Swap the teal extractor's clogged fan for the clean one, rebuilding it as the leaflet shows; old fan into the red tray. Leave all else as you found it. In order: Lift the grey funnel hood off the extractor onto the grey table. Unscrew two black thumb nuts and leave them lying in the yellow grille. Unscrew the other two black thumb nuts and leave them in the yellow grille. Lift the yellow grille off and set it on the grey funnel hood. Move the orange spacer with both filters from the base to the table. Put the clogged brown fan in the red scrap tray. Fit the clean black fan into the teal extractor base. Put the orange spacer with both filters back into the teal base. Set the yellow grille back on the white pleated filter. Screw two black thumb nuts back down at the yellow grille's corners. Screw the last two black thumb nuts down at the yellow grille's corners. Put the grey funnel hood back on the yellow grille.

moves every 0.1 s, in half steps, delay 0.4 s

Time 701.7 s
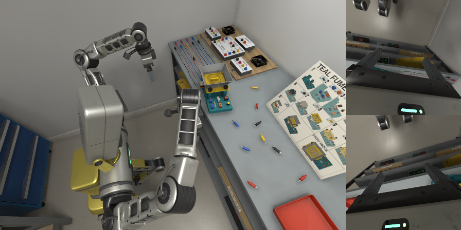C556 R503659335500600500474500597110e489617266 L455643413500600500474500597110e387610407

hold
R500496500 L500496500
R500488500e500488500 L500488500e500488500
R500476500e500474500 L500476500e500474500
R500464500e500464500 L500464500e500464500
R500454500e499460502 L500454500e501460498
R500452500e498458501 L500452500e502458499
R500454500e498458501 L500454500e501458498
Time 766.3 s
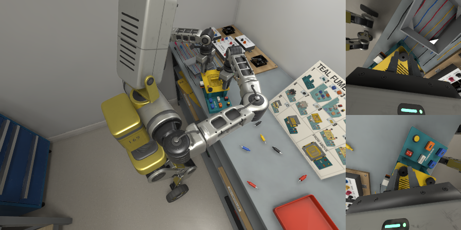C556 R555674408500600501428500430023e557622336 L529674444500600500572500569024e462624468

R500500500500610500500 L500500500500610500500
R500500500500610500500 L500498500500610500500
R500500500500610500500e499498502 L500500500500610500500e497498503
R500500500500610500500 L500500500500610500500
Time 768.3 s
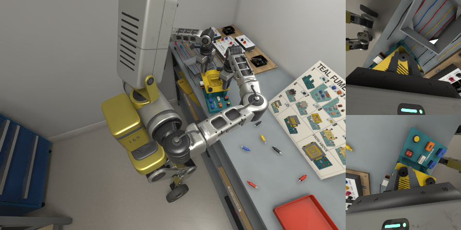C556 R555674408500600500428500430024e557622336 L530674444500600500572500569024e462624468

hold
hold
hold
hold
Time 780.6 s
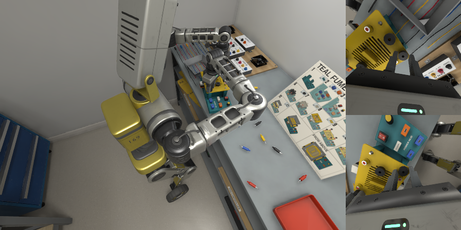C556 R534674405500600500422500438030e556622337 L551674446500600500578500562030e480624458

R500500500500602500500 L500500500500602500500
R500500500500562500500 L500500500500564500500
R500500500500522500500 L500500500
L500500500500504500500
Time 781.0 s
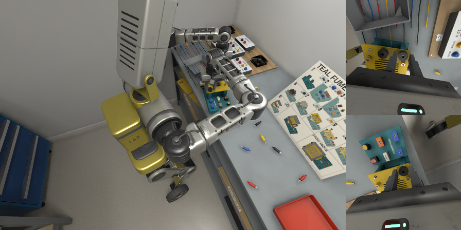C556 R534674405500600500401500516030e556621337 L551674446500600500599500484030e480624458

hold
hold
R500500500500454500470 L500500500500452500470
R500500500500406500500 L500500500500406500500e499498502
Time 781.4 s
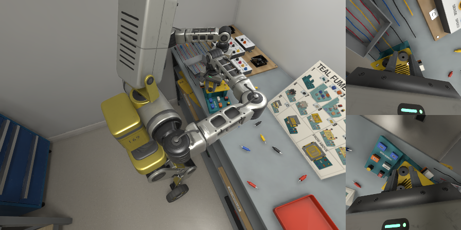C556 R534674405500600500415500553030e556621337 L551674446500600500585500448030e480624457

R500500500500390500500 L500500500500392500500
R500500500500390500500e501496498 L500500500500390500500
R500500500500390500500 L500500500500390500500e499500502
R500500500500390500500 L500500500502390501500
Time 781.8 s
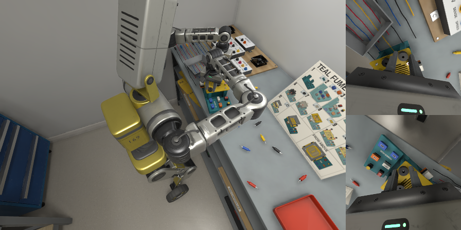C556 R534674405500600500405500531025e556621337 L551674446500600500595500470025e480624458

R500500500500392500500 L500500500502390501500
R500500500498406499510 L500500500500406500510e502498501
R500500500498482499505 L500500500500482500506
R500500500500564500500 L500500500500564500500
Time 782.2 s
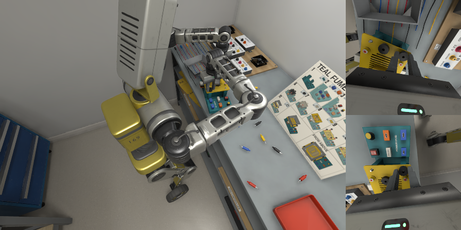C556 R534674405500600501413500450025e556621337 L551674446500600500587500550024e480624458

R500500500502602501500e500494500 L500500500500604500500
R500500500500610500500 L501500498500610500500e502498501
R500500500500610500500 L500500500500610500500
R500500500500610500500 L502500501500610500500
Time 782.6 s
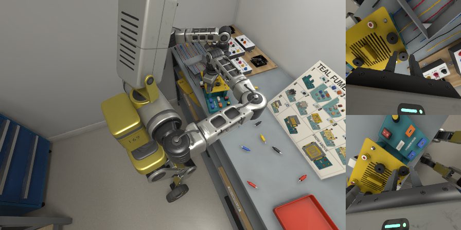C556 R534674405500600500436500423030e556622337 L551674446500600500564500577030e480624458

R500502500500610500500 L500502500500610500500e499498502
R500500500500596500470 L500500500500594500470
R500500500500518500500 L500498500500518500500
R500500500500434500500 L500500500500436500500
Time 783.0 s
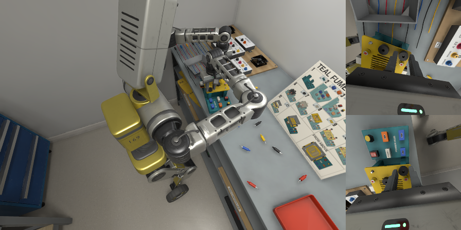C556 R534674405500600500400500495030e556621337 L551674446500600500600500505030e480624457

R500500500500396500500e501504498 L500500500501396498500e498496501
R500500500499390502500 L500500500500390500500
R500500500499390502500 L500500500500390500500
R500500500500390500500e500500500 L500500500500390500500
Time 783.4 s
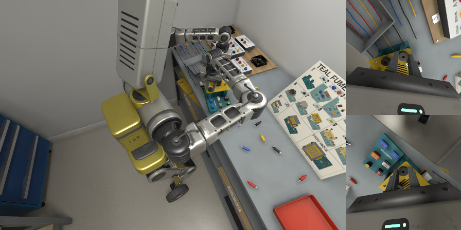C556 R534674405500600500405500530025e556621337 L551674446500600500595500469025e480624457

R500500500500390500500 L500500500500390500500e498500501
R500500500499406502510 L500500500500406500510
R500500500500484500506 L500500500500482500505
R500500500500566500500 L500500500500564500500
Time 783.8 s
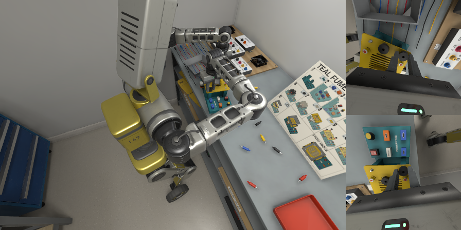C556 R534674405500600500413500450025e556622337 L551674446500600500587500550025e480624457

R500500500500602500500e501494498 L500500500500602500500e497496503
R500500500500608500500 L500500500500610500500
R500500500500610500500 L500500500500610500500
R500500500499610502500e501500498 L500500500500610500500
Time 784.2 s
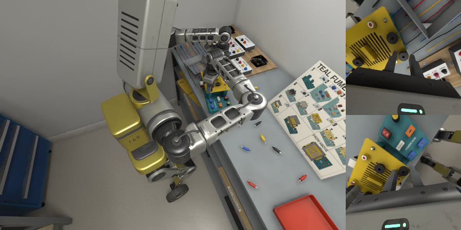C556 R534674405500600501436501423031e556622337 L551674446500600500564500577030e480624457

R500500500500610500500 L500500500500610500500e499498502
R500500500500594500469 L500498500500594500470
R498500499500518500500 L500500500500518500500
R500500500500436500500 L500500500500436500500e499498502
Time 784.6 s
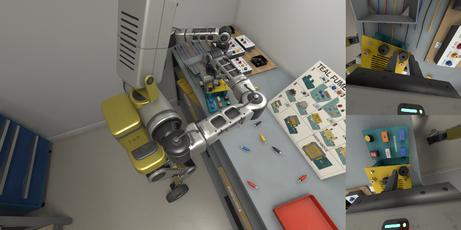C556 R534674405500600500400500495031e556621337 L551674446500600500600500505030e480624457

R500500500499396502500 L500500500500398500500
R500500500500390500500 L500500500500390500500
R500500500500390500500e501500498 L500500500500390500500e499500502
R500500500500390500500 L500500500501390498500
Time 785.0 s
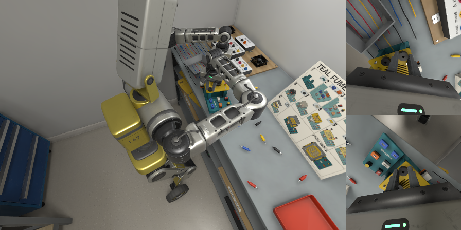C556 R534674405500600500405500530024e556621337 L551674446500600500595500470024e480623457

R500500500500390500500 L500500500501390498500
R500500500500404500510 L500500500500404500510e499498502
R500500500500482500506 L500500500500482500507
R500500500500566500500e501496498 L500500500501566498500
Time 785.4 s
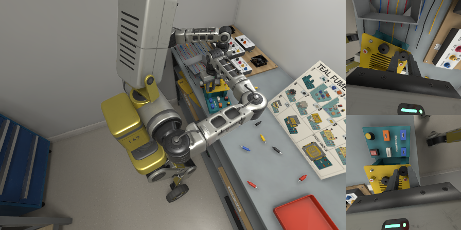C556 R534674405500600500413500450024e556622337 L551674446500600500587500549024e480624457

R500500500500604500500 L500502500500604500500
R500500500500610500500 L500500500500610500500
R500500500500610500500e501494498 L502500499500610500500e499496502
R500500500500610500500 L500500500500610500500
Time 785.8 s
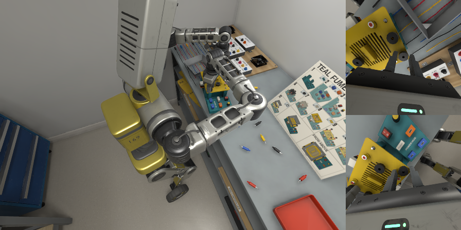C556 R534674405500600500436500423030e556622337 L551674446500600500564500577031e480624458

R500500500500610500500 L500498500500610500500
R500502500500594500470e501498498 L500500500500594500469
R500500500500516500500 L500500500500516500500
R500500500500434500500 L500500500500434500500e499496502
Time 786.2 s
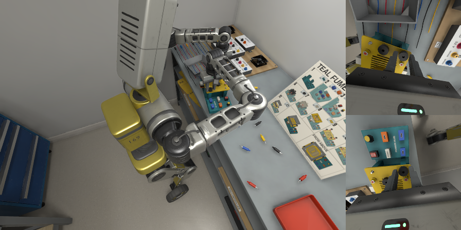C556 R534674405500600500400500495030e556621337 L551674446500600500600500504031e480623458

R500500500500398500500 L500500500500398500500
R500500500500390500500 L500500500500390500500
R500500500500390500500 L500500500500390500500e499500502
R500500500500390500500 L500500500500390500500
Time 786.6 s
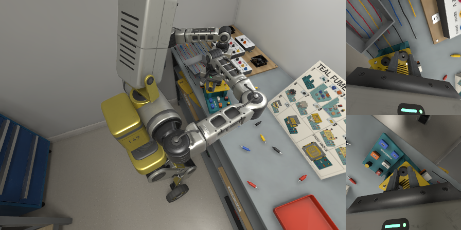C556 R534674405500600500405500530023e556621337 L551674446500600500595500470024e480623458

R500500500500390500500e501498498 L500502500500390500500
R500500500498398499500 L500502500500398500500e499498502
R500500500498436499500 L500502500500436500500
hold
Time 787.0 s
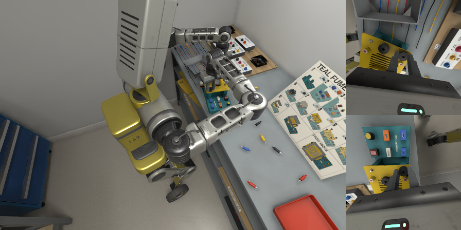C556 R534674405500600501413500450023e556622337 L551674446500600500587500550024e480624457

L500502500500496500500
R500500500500500500500
hold
hold
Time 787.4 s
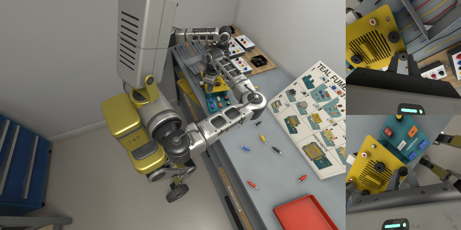C556 R534674405500600500456500410023e556621337 L551674446500600500544500590024e480623457

R500500500500546500510 L500502500500548500510
R500500500500592500507 L500502500500594500506
R500500500500608500500 L500500500500608500500
R500500500500610500500e501494498 L500498500500608500500e497496503
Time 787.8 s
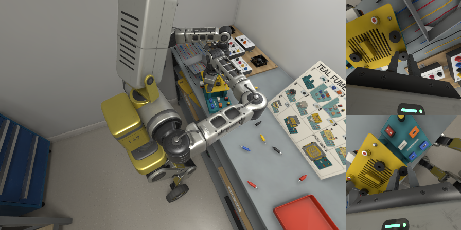C556 R534674405500600500456500410023e556622337 L551674446500600500543500590024e480623457

R500500500500610500500 L500500500500610500500
R500500500500610500500 L500498500501610498500
R500500500500610500500e501498498 L500500500500610500500
R500500500500596500470 L500500500500594500470
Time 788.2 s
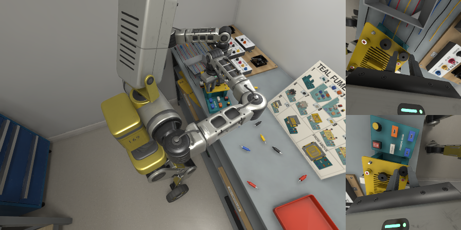C556 R534674405500600500407500465030e556621337 L551674446500600500594500535030e480624457

R500500500500518500500 L500500500500518500500
R500500500500434500500 L500500500500436500500e499496502
R500500500499396502500 L500500500500396500500
R500500500499390502500e501498498 L500500500500390500500
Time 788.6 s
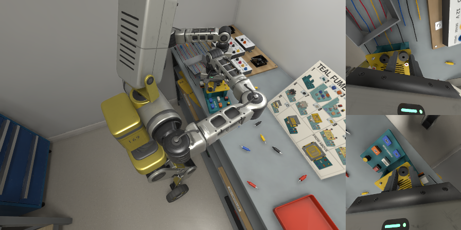C556 R534674405500600500409500542024e556621337 L551674446500600500591500459025e480624458

R500500500500390500500 L500500500500390500500e499500502
R500500500500390500500 L500500500500390500500
R500500500500390500500 L500500500500390500500
R500500500500406500510 L500500500500406500510e499498502
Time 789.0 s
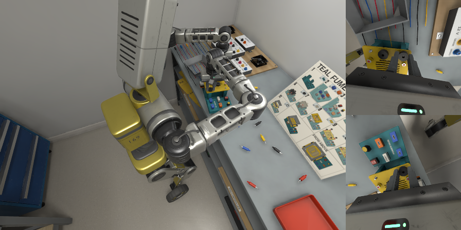C556 R534674405500600500402500479024e556621337 L551674446500600500598500521024e480624458

R500500500500482500507 L500500500500482500506
R500500500500566500500 L500500500500564500500
R500500500500604500500e501496498 L500500500500602500500
R500500500500610500500 L500500500500610500500
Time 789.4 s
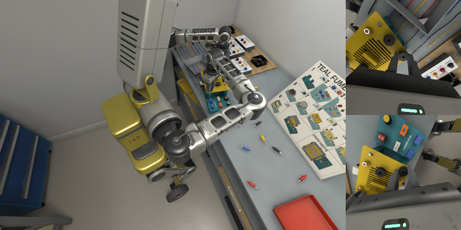C556 R534674405500600500446500416034e556622337 L551674446500600500554500584034e480624457

R500500500500610500500 L500500500500610500500e499496502
R500500500500610500500 L500500500500610500500
R500500500500608500500e501496498 L500500500500610500500
R500500500500594500470 L500500500500596500470
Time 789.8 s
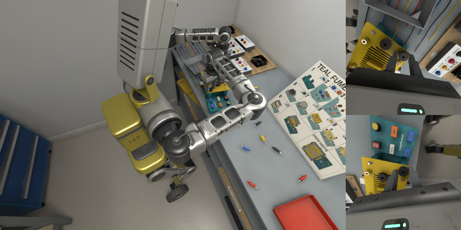C556 R534674405500600500406500465031e556622337 L551674446500600500594500535030e480624457

R500500500500518500500 L500500500500518500500
R500500500500434500500 L500500500500434500500e499496502
R500500500500396500500 L500500500500396500500
R500500500500390500500 L500498500500390500500
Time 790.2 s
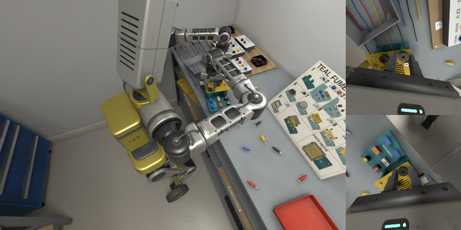C556 R534674405500600500409500541025e556621337 L551674446500600500591500458030e480624457

R500500500500390500500e500498500 L500500500500392500500e499500502
R500500500500390500500 L500500500500392500500
R500500500500390500500 L500500500500390500500
R500500500500406500510 L500500500500404500510e499498502
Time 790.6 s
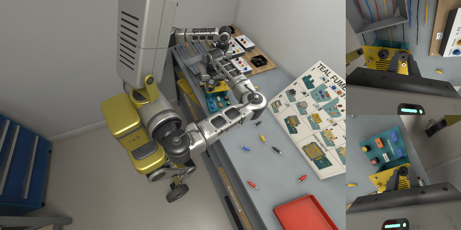C556 R534674405500600500402500479025e556622337 L551674446500600500598500521023e480624457

R500500500500484500505 L500500500500482500507
R500500500500566500500e501496498 L500500500500566500500
R500500500500602500500 L500502500500602500500
R500500500500610500500 L500500500500610500500
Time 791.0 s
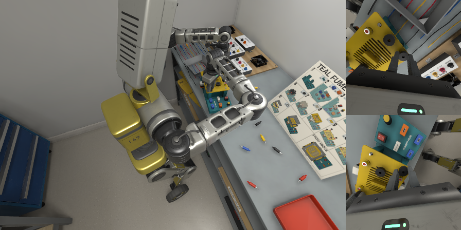C556 R534674405500600500446500416035e556622337 L551674446500600500554500584029e480624457

R500500500500610500500e500496500 L500500500500610500500e499498502
R500500500500610500500 L500500500500610500500
R500500500500610500500 L500500500500610500500
R500500500500594500470e501498498 L500500500500594500470e499498502
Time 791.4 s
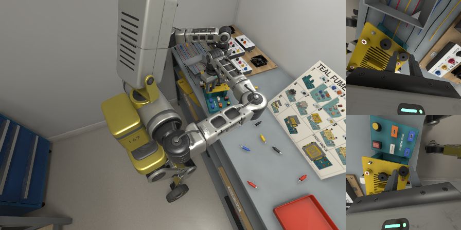C556 R534674405500600500406500465030e556622337 L551674446500600500594500535030e480624457

R500500500500516500500 L500500500500518500500
R500500500500434500500 L500500500500434500500
R500500500500398500500 L500500500500396500500e499498502
R500500500500392500500 L500500500500390500500
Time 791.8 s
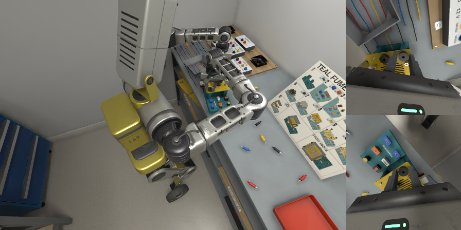C556 R534674405500600500409500542024e556621337 L551674446500600500591500458025e480624457

R500500500500390500500e501496498 L500500500500390500500
R500500500500390500500 L500500500500390500500
R500500500498390499500 L500500500500390500500e499498502
R500500500498404499510 L500500500500406500510
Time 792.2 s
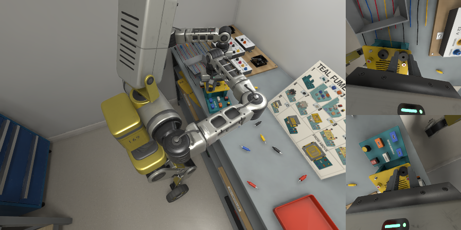C556 R534674405500600501402500480024e556622337 L551674446500600500598500521024e480624457

R500500500500482500506 L500500500500484500506
R500500500500566500500 L500500500500566500500
R500500500500604500500e501496498 L500500500500602500500e499498502
R500500500500610500500 L500500500500608500500
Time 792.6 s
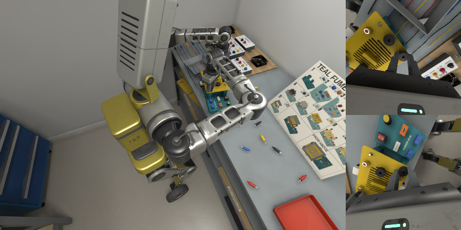C556 R534674405500600500446500416034e556622337 L551674446500600500554500584034e480624458

R500500500500610500500 L500498500500610500500
R500500500500610500500e501498498 L500500500500610500500e499498502
R500500500500610500500 L500500500500610500500
R500500500500602500500 L500500500501602498500
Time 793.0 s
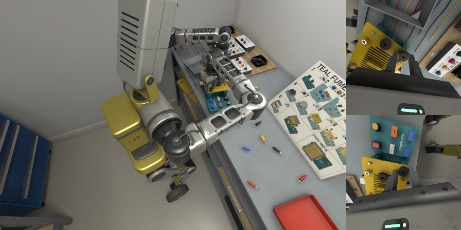C556 R534674405500600500406500465030e556621337 L551674446500600500593500536030e480624458

R500500500500562500500 L500500500500564500500
R500500500500522500500 L500500500500522500500
hold
hold
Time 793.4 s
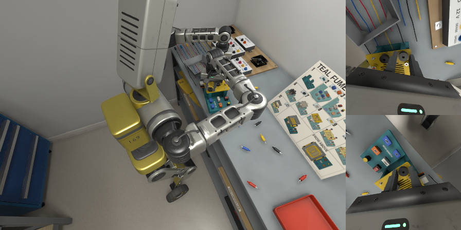C556 R534674405500600500410500544030e556621337 L551674446500600500590500456030e480624458

R500500500500452500470e501496498 L500500500500454500470e499496502
R500500500500406500500 L500500500500408500500
R500500500500392500500 L500500500500392500500
R500500500500392500500e501498498 L500500500500390500500e499498502
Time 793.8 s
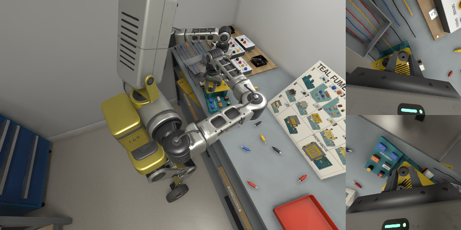C556 R534674405500600500415500553030e556622337 L551674446500600500585500448030e480624458

R500500500500390500500 L500500500500390500500
R500500500500390500500 L500500500500390500500
R500500500500390500500 L500500500500390500500e502498501
R500500500500404500510 L500500500500404500510
